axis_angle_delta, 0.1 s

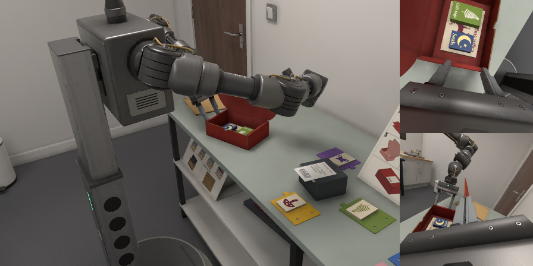R 569 -42 250, -31 95 1, 80 26 54, 2. L 431 135 81, 16 -48 -86, -95 -32 0, 66. Base. Camera -273 -1158 809, 39 78 -48, 87 -48 -8

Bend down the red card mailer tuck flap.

right position: -1.3 -0.5 -1.8; rotation: 0.29 -0.96 0.00 29.4; gripper: 0.0
left position: 0.0 0.0 -0.5; rotation: 0.80 0.56 -0.22 0.5
base: 0.0 0.0 0.0
